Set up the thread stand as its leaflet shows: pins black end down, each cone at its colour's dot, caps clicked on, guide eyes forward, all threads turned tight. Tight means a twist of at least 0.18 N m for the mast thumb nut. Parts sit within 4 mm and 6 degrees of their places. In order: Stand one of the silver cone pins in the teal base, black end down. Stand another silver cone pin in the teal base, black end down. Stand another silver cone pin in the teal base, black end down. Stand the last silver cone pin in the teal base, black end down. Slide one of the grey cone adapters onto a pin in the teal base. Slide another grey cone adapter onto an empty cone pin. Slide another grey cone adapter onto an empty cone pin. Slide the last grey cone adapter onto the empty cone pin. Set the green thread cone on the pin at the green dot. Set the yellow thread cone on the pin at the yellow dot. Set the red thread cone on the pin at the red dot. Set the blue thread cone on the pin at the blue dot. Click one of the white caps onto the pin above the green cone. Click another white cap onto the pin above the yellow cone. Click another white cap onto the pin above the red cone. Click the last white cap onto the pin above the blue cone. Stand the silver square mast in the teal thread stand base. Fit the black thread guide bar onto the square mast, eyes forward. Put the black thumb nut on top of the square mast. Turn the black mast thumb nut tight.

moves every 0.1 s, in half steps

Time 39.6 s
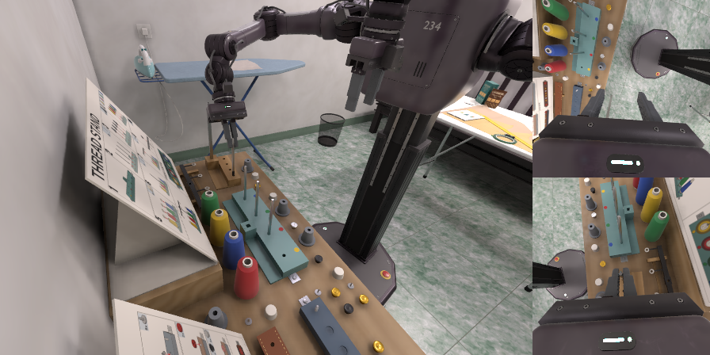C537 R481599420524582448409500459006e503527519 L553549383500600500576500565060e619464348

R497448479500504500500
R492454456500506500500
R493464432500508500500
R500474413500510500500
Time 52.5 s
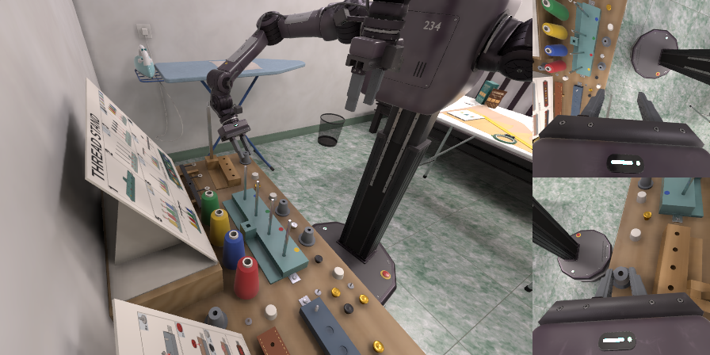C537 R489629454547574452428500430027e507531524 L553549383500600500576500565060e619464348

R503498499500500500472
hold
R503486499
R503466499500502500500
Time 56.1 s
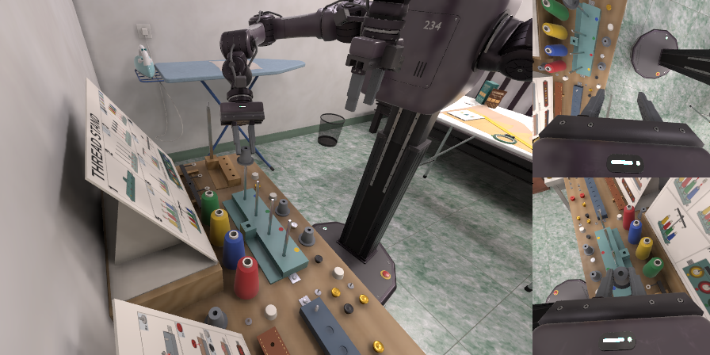C537 R492589392516575435403500476026e500531510 L553549383500600500576500565060e619464348

R504510502
R504510502
R504510500498500499500
R503510499
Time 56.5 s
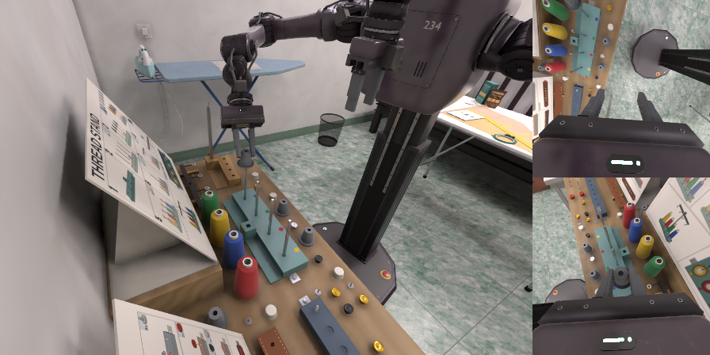C537 R492591393516574435403500476026e500531510 L553549383500600500576500565060e619464348

R502508501
R504508502
R504508500
R503508499
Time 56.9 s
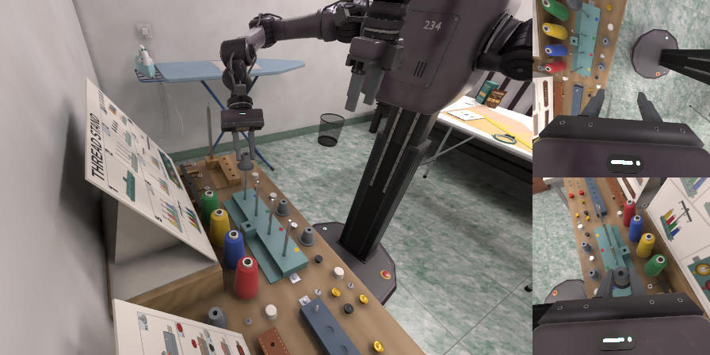C537 R492593393516574435403500476026e500532510 L553549383500600500576500565060e619464348

R503508499
hold
R502500501
hold
hold
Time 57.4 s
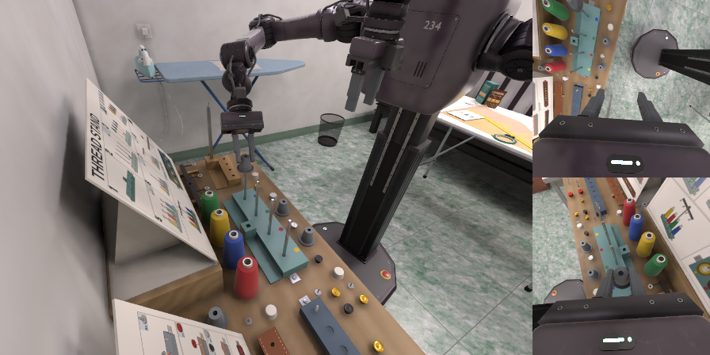C537 R492595393516574435403500476026e500533510 L553549383500600500576500565060e619464348

R504518500
R504538500e496506489
R503552499
R503560499
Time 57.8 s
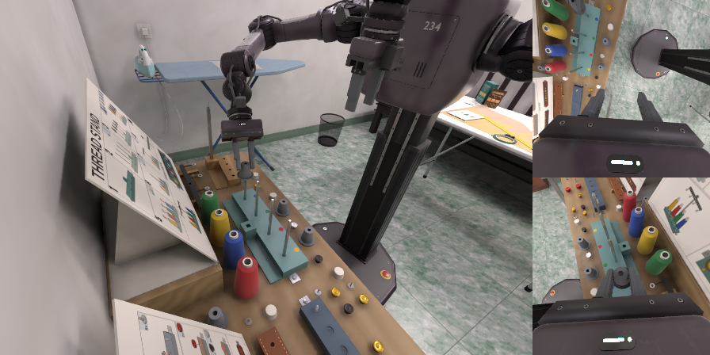C537 R492602393516574435403500476026e500534509 L553549383500600500576500565060e619464348

R504568500502500501500
R504568502
R504554500
R502538501
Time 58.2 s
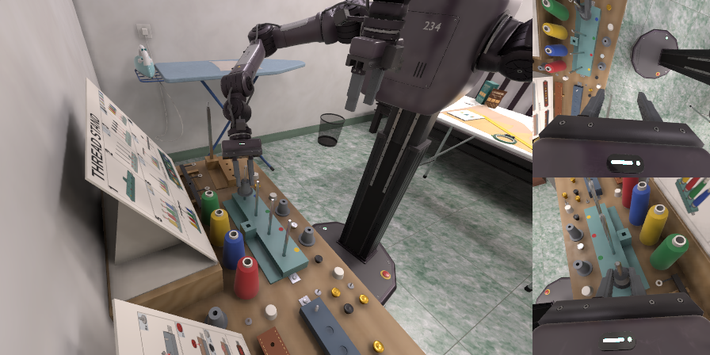C537 R492616393516575435403500476026e500539506 L553549383500600500576500565060e619464348

R502524501
R503516499
R504516500
R504514502
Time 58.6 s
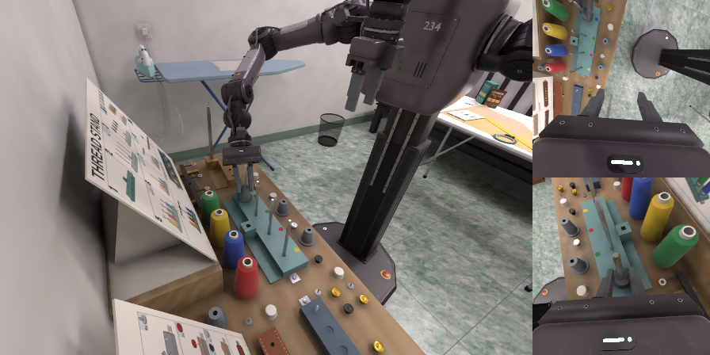C537 R492621393516575435403500476026e501541505 L553549383500600500576500565060e619464348

R502506501
R503500499
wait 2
R503498499500500500517
hold
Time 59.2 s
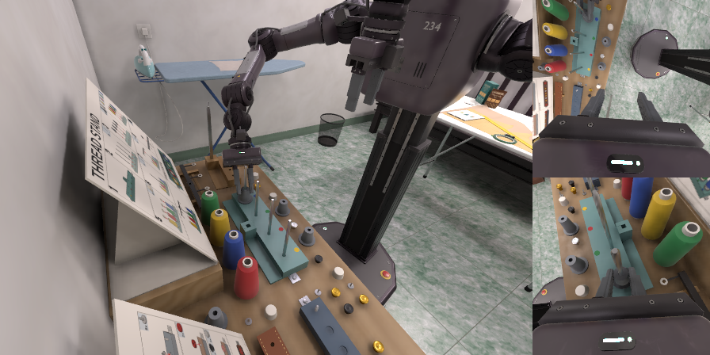C537 R493622393516575435403500476026e501542505 L553549383500600500576500565060e619464348

R502498501
hold
hold
hold
hold
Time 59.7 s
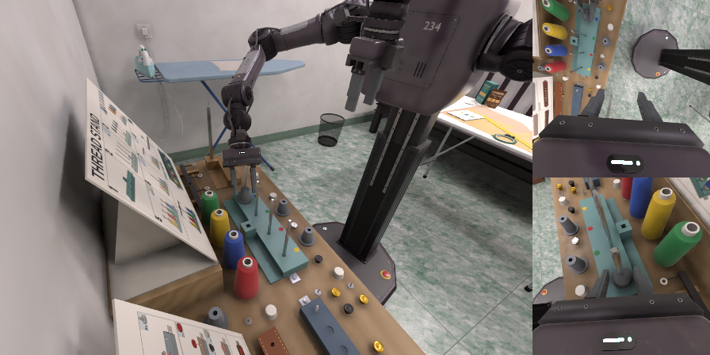C537 R492622393516575435403500476043e501542505 L553549383500600500576500565060e619464348

hold
R502496501
R499486511
R498472523
R497464530
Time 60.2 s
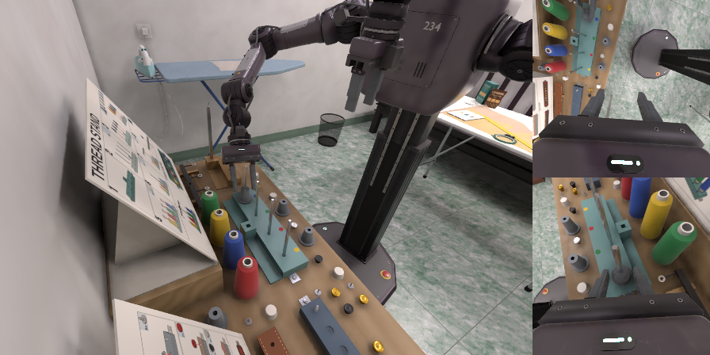C537 R492620395516575435403500476043e501540508 L553549383500600500576500565060e619464348

R495460533
R493454532
R494444526
R499430515
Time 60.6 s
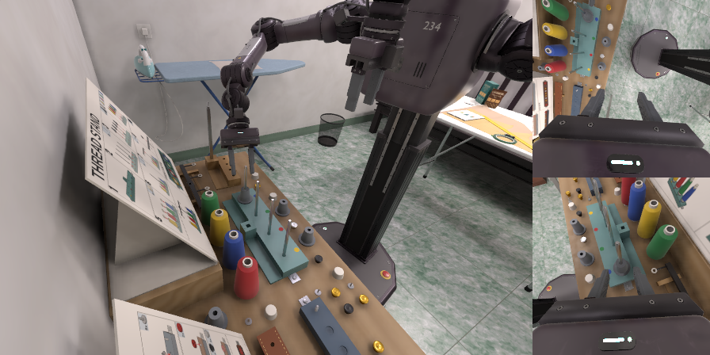C537 R490610402516575435403500476043e503534515 L553549383500600500576500565060e619464348

R501420503
R504422493
R507430486
R507446486e492486489
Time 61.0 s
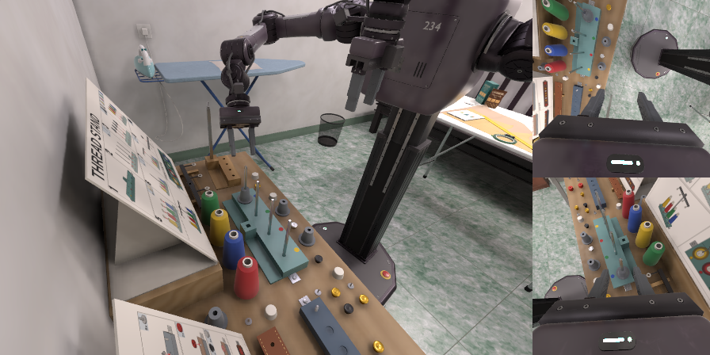C537 R490593401516575435403500476043e503530517 L553549383500600500576500565060e619464348

R505460489
R503478495
hold
hold
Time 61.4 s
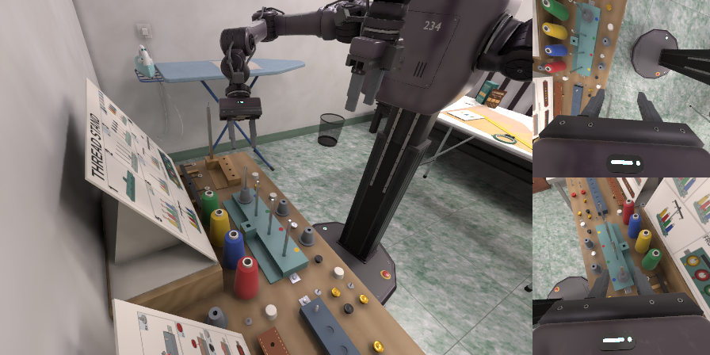C537 R490588400516575435403500476043e502528516 L553549383500600500576500565060e619464348

hold
R503498499499500502500
B500500499
B503504489
B509510472
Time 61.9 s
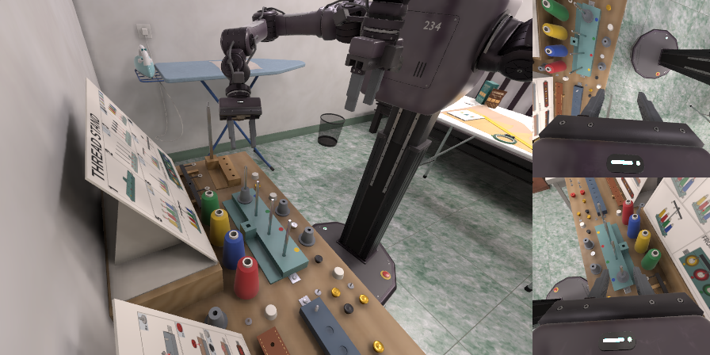C537 R490588401515574435403500477043e503528517 L552548383500600500576500564060e618464347

R503500499 B514516455
B517519446
B517519445
B515516453
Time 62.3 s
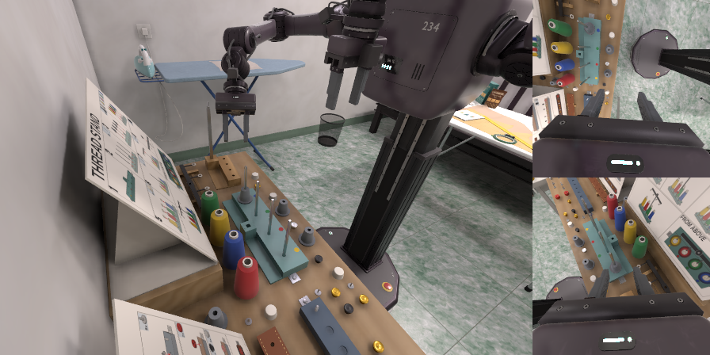C537 R483588410505575434400500492043e514528523 L542549383500600500585499552060e602464338

B509510469
B503504487
hold
hold
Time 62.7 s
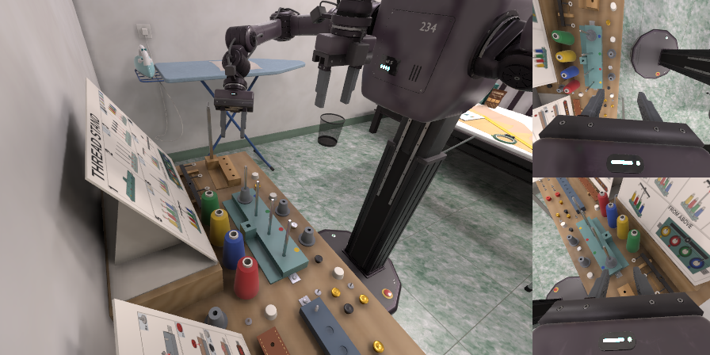C537 R481588414501574433400500498043e518528526 L539549385500600500588500547060e595464335

hold
hold
hold
hold
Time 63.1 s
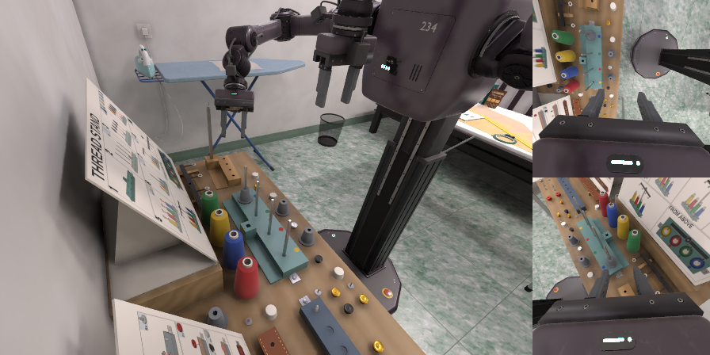C537 R481588414501574433400500498043e518528525 L539549384500600500588500547060e595464336

hold
hold
hold
L503518488503502503483
